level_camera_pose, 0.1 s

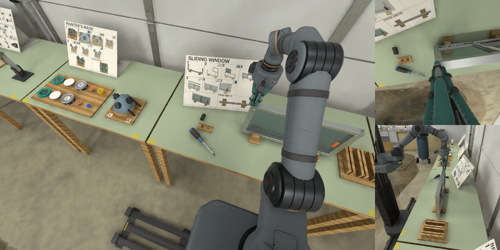R 309 631 569, 0 100 1, 96 0 27, 14. Base. Camera 880, 0 82 57, 100 0 0
R577658392500600501596500527014 B500500500

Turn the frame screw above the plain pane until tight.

R577658392500600501571500570013
